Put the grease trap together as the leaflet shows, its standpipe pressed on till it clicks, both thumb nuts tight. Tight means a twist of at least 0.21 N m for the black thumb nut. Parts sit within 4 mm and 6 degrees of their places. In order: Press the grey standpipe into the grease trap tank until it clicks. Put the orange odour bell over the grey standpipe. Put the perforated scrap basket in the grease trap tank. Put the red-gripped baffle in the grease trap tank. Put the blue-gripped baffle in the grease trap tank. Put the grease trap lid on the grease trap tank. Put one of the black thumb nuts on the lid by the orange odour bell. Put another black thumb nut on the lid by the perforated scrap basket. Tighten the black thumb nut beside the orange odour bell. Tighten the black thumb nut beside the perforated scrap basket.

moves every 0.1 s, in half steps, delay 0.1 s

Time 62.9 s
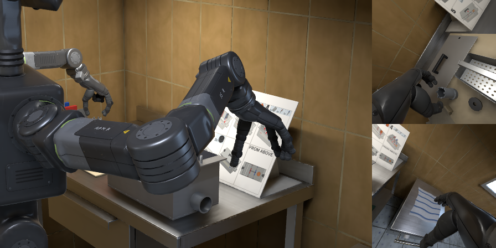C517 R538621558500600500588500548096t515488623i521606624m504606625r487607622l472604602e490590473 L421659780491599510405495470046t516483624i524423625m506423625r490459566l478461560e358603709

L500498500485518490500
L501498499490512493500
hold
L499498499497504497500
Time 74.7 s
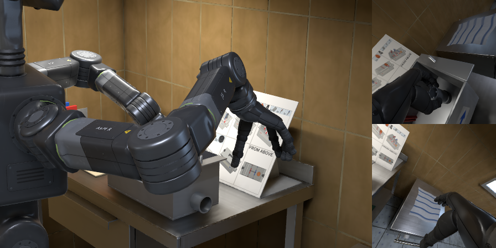C517 R538621558500600500588500548096t515488623i521606624m504606625r487607622l472604602e490589473 L499666644501600503402501482028t517475624i525434626m505430626r489457555l478458551e425603699

L496438507t499507500i500491499m500492499r500501504l501502503e491460505
L494414514497500500500t499509500i499488499m501489499l500501503e483446508
L489404529496500501500t499507500i499490500m501494500r500502507l501502506
L482406551496502501500i499496500m501499500r500501503l500501503
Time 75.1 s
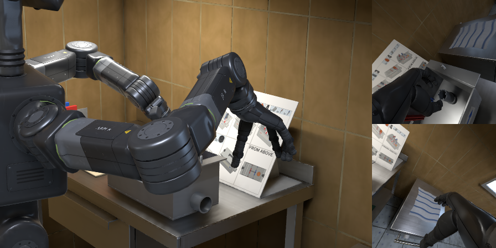C517 R538621558500600500588500548096t515488623i521606624m504606625r487607622l472604602e490589473 L498650646500600501402501482046t516483624i524423625m506420625r490459560l478460554e421594701

L474422574499508501500t500500501i499501501m500503501r500500502
L470444593499516501500t500499500r500500502l500500502
L465466605499520501500t500498500i500499500m499500500r500501504l501501504e403500535
L462486608500520500500t500493499i500502500m500502499l501500503e403508529
